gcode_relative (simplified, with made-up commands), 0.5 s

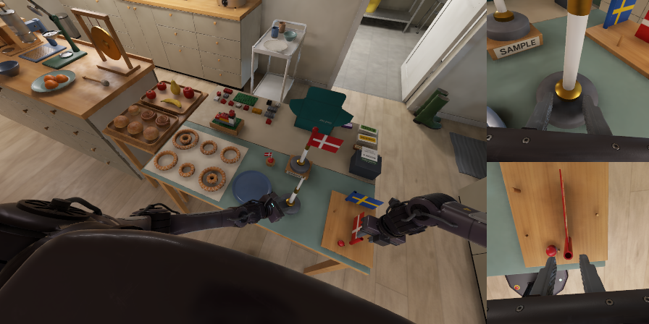R 414 -352 127, 0 0 -100, -11 -99 0, 31. L 482 -55 41, 60 -60 -53, -71 -71 0, 40. Base. Camera 119 21 845, 54 18 -82, 32 -95 0

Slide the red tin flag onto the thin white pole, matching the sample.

T1 G91 G1 X0.8 Y0.2 Z-39.6
